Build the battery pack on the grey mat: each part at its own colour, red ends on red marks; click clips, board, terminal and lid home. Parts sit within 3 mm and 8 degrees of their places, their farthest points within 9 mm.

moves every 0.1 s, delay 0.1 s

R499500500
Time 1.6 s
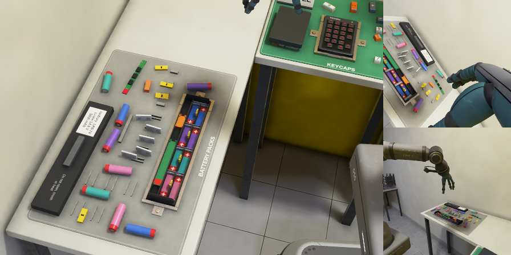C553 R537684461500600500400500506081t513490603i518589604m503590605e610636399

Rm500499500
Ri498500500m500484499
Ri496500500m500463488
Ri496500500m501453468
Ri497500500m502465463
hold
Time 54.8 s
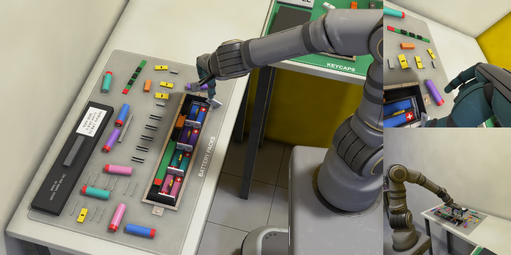C553 R506742462500600500473500596032t512509605i513570605m506536562e578655412

hold
hold
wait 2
R500500500500501500500
R501500501498503501500
R502501501497507502500
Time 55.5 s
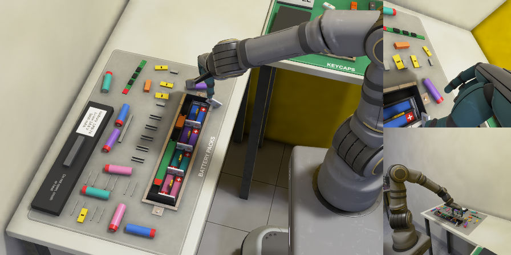C553 R506742462500600500477500597032t512509605i513570605m506536562e578655412

R504502502495511504500e500500503
R505504502493515505500e499500504
R507505502491519506500e499500505
R508506502490523507500e498501505
R509507503488527507500e498501505
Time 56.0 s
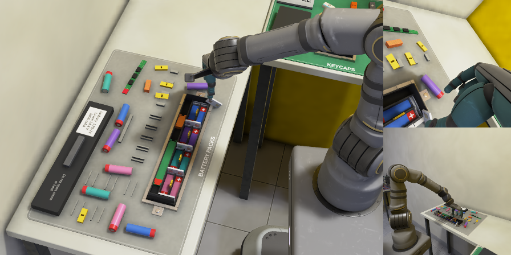C553 R508743462493599493493507600032t512509605i513570605m506536562e577655413

R510508502487530508500e497501506
R510508502486532508500
R511509501486535508500e496501506
R511509501486537507500e495501505
R511509500486539507500e494502505
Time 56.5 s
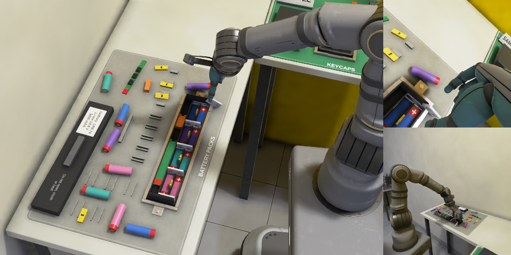C553 R511746463477595482532525591032t512509605i513570605m506536562e576655415

R511508500486539506500e494501504
R510508499486540506500e494501504
R510507499487540505500e493501503
R509506499488539504500e493501503
R508504499488538504500e493501502
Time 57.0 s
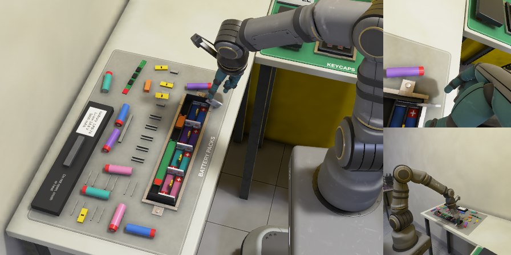C553 R515749462458589482569544558032t512509605i513570605m506536562e574656417

R506503499489536503500e494501501
R505501499490534503500e494501500
R504500498491531502500e494501499
R503499499492529502500e495501499
R502499499493525502500
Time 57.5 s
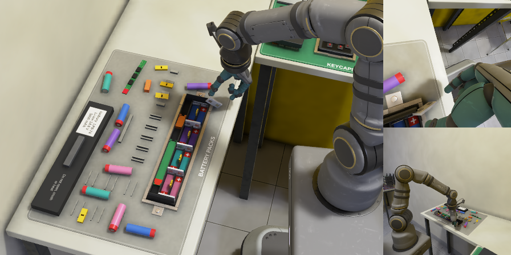C553 R517750462448585492584552515032t512509605i513570605m506536562e572656417

R501498499494522501500
R501498499495518501500
R500498500496514501500e496500498
R500499500497509501500
R500499500499505500500
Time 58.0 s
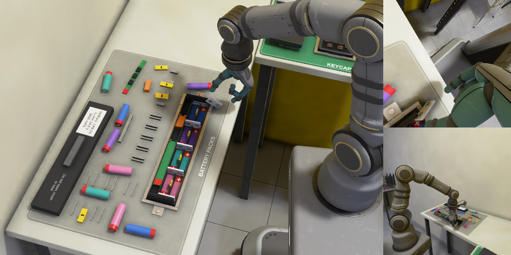C553 R517749462445584500583554489032t512509605i513570605m506536562e571656416

hold
hold
hold
hold
R492509501499500500500
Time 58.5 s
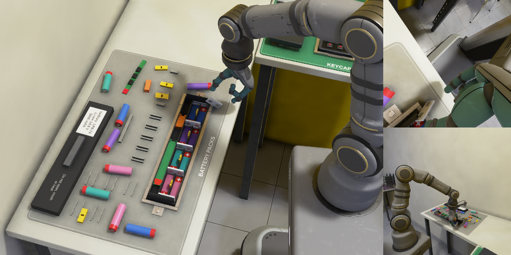C553 R517749462445584501583554486032t512509605i513570605m506536562e570656416

R485518501
R484520501
R487516501499500499500
hold
hold
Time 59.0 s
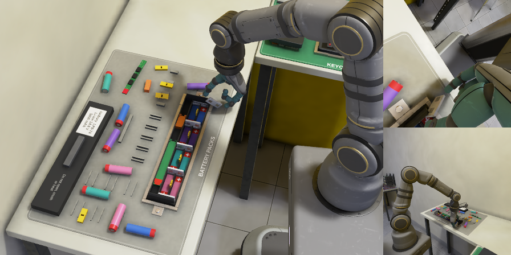C553 R513754462446584500583553485032t512509605i513570605m506536562e565658420

R499502500
hold
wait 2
R500500500t501504500i500497500
R501500500t501506500i500495500
Rt500506500i500495500
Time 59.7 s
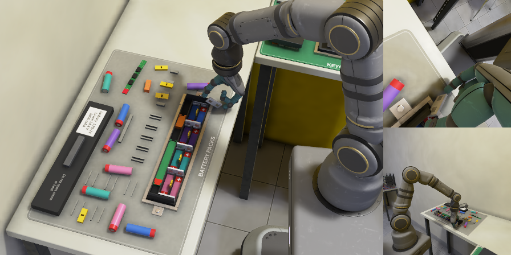C553 R513755462446584500583553485028t513512605i513567605m506536562e565658420

Rt500505500i500495500
Rt500504500i500495500
Rt500504500i500495500
Rt500500499i499500500
Rt500506499i500495499
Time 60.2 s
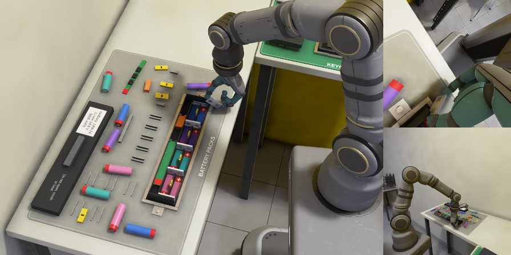C553 R513755462446584500583553485021t513516605i513562605m506536562e565658420

Rt501512497i502488497m500500497
Rt501517496i502484496
hold
R500496499i502484497m500500497
R500491499
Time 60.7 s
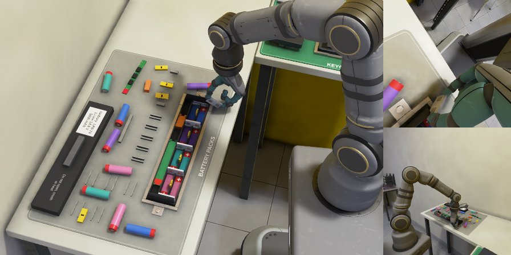C553 R513755462446584500583553485018t513518604i513561605m506537559e565658420

R500484499i502484496m500500497
R499480499500497500500
R498482501500483497500m500500497
R496486503499465494500
R494490504500451491500
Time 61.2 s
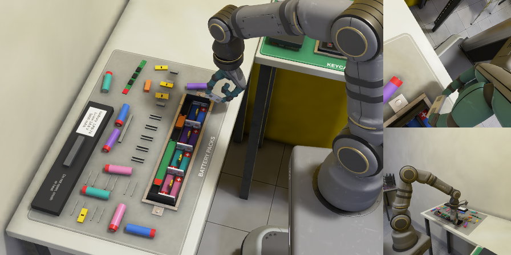C553 R513749462448585493586552496019t513518604i513561605m506537554e566657419

R491492504500444489500m500501498
R489493503502441489500
R487494503504440489500
R486496503506440490500
R486497502507440491500
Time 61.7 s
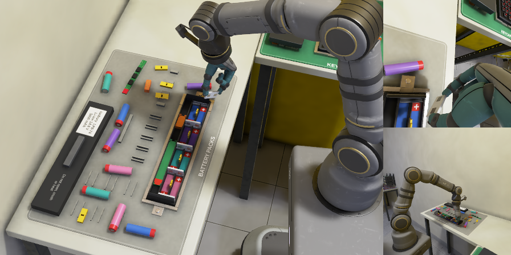C553 R510747462479592466569539561019t513518604i513561605m506538553e562659420

R486499501508440493500
R486500500509439494500
R486501499511440496500
R487502498512440497500
R489502498512440499500
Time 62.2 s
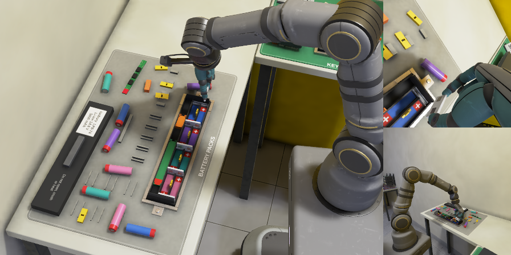C553 R506747462512596475506525597019t513518604i513561605m506538553e563658417

R491501498512440500500
R493500497511440502500
R496500497511441504500
R498501497509447505500
R500502498507455505500
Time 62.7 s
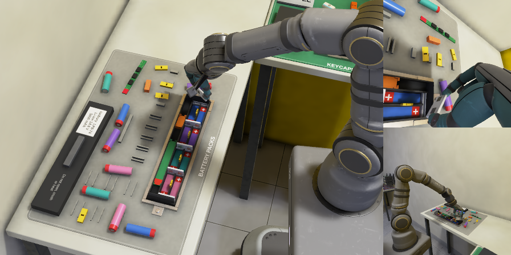C553 R503747462519598503434511575019t513518604i513561605m506538553e571655412

R500503498505461505500
R500504499504466505500
R500505500504472505500
R500506502504477504500
R501507502504480503500
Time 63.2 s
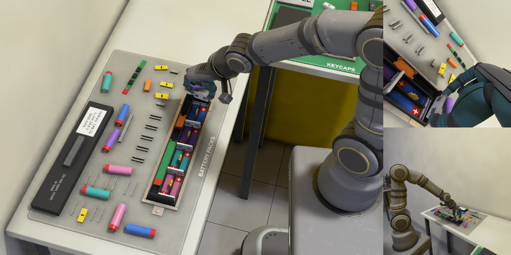C553 R503749462509599514408502539019t513518604i513561605m506538553e575655411

R501507502503485503500
R500504502502490502500
hold
hold
hold
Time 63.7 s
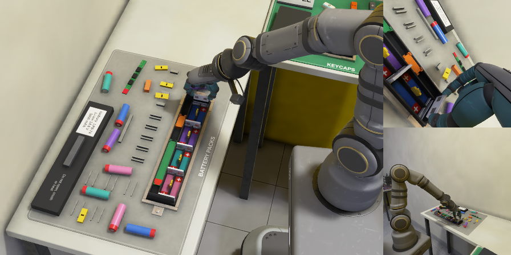C553 R503751462504598518404499526019t513518604i513561605m506538553e574655412

hold
hold
hold
R499503501501501501500
R499506501
R500508501
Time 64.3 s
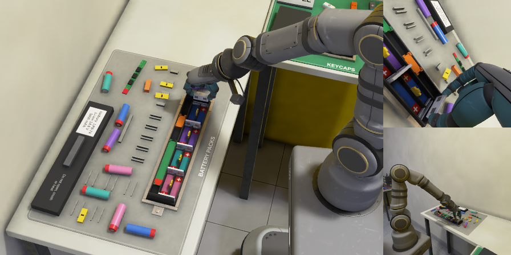C553 R503751463504598518404499527019t513518604i513561605m506538553e574655412

R500509501501501500500
R500508501
R500506501
R500504501
hold
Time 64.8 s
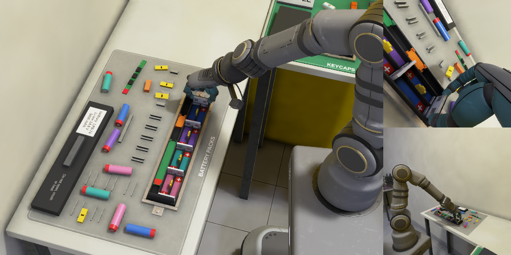C553 R503754463504598519404498527019t513518604i513561605m506538553e573655413

hold
hold
R499500500
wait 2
R499501500
R500502500499499500500
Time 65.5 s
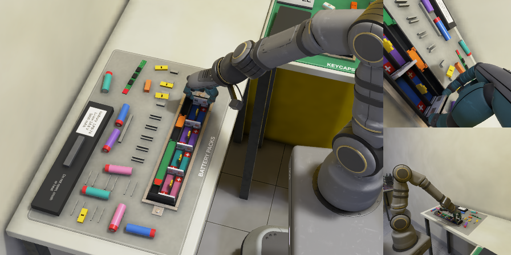C553 R503755463504598519404498527019t513518604i513561605m506538553e572655414

R500503500
R500505501
R500506500
R500507500
R500505500
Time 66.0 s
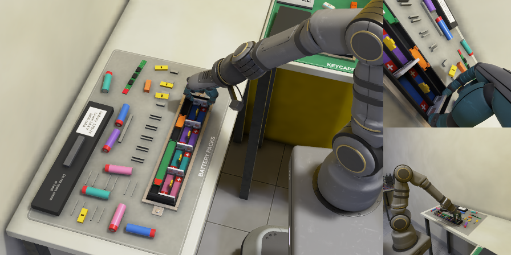C553 R503756463504598518404498527019t513518604i513561605m506538553e571656415

hold
hold
Rt503516497
hold
hold
R500501501
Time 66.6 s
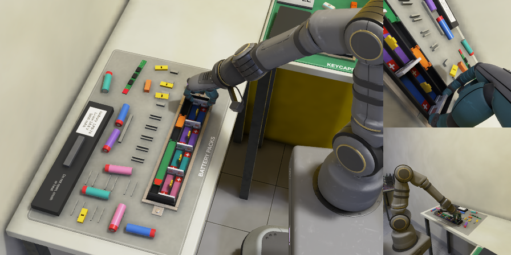C553 R503757463503598519404498527019t512518604i513561605m506538553e571656415

R500501502
hold
hold
hold
R499501501
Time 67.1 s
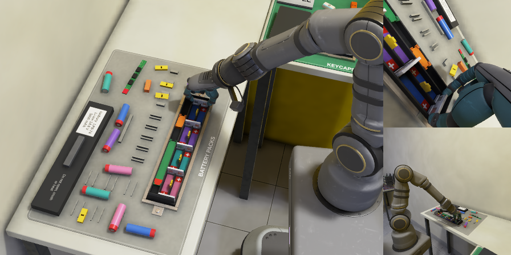C553 R504756463503598519404498527019t513518604i513561605m506538553e571656415

hold
hold
hold
Rt501512498i501488498
R500500501t500504499i500496499
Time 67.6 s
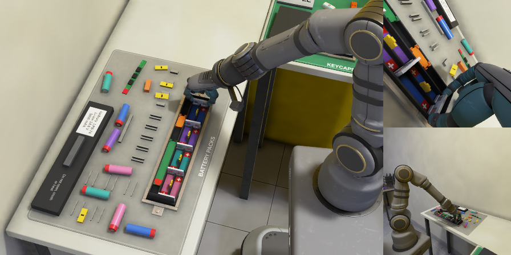C553 R503756463503598519404498527019t513518604i513561605m506538553e571656415

R500499501t500499500i500501500
R499498501t500499500i500501500
R499492500t500498500i500501500
R499488500t500498500i500502500
R500488500t500495500i500505500m500500502
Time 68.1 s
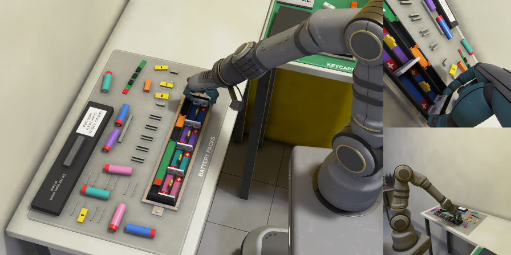C553 R503756463504598518404498527023t513515604i512563605m506538553e572655414

Rm500499505
Rm500498506
Rm500499506
Rm500500505
hold
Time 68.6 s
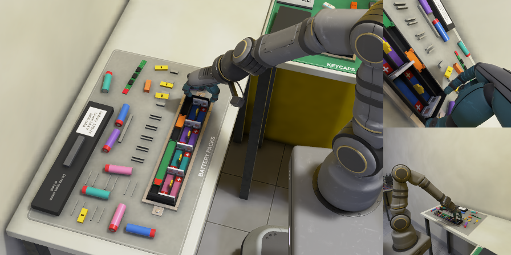C553 R504753463503598518404498527028t513511604i512568605m506536560e573655413

R499498501t500503500i500497500
R500492503t500505500i500495500
R500486506500501500500t500505500
R501486507499507499500t500505500i500495500
R501489508497514499500t500501500i500498500
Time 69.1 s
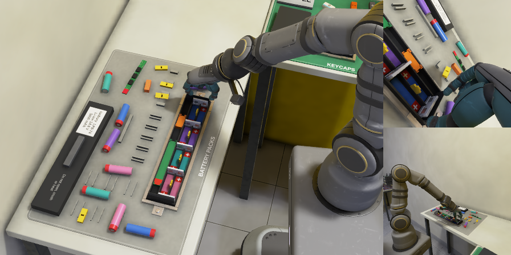C553 R504751464503598518404498527022t513515604i513563605m506536562e575655412

R501493509496520498500t500506499i501493499m500500499
R501495509496523498500t500499500i500499500m500500501
R501497513495528498500t501506499i501494499m499500500
R502497520494536499500t500499501i500502501m500500501
R504498526493543500500
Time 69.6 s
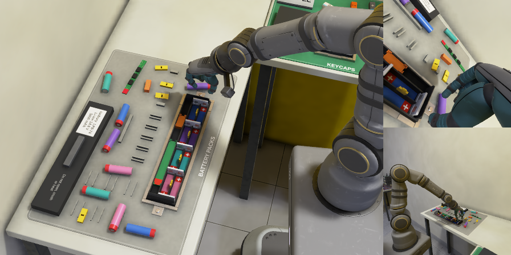C553 R504748467510599510414503552015t513520604i513557605m505536562e573655412

R505499531492549501500
R506502530491552502500
R505505526491553503500
R504507519492551504500e480508515
R503508513493545504500
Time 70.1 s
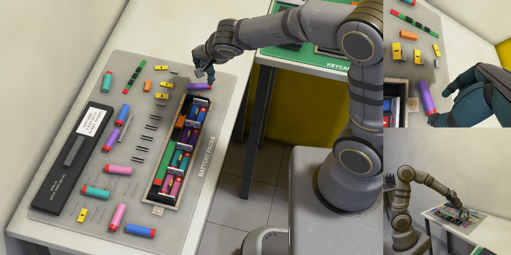C553 R507749477509599491462511592018t513518605i513560606m506536562e566657417

R502507507495535504500
R501505504497522503500
hold
hold
hold
